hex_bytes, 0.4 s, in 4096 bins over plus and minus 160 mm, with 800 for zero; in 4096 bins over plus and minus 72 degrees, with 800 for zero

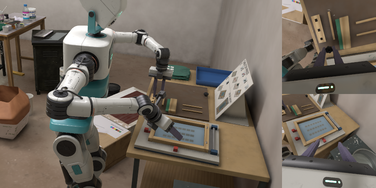R 202 727 1119, 55 71 45, 64 0 -77, 80. L 175 808 1623, 0 100 0, 97 0 -25, 29. Base. Camera 1719, 4 45 89, 100 -9 0

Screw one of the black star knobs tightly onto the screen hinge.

7FE8047FD8008008005F1800800800800800800FD881A80079A
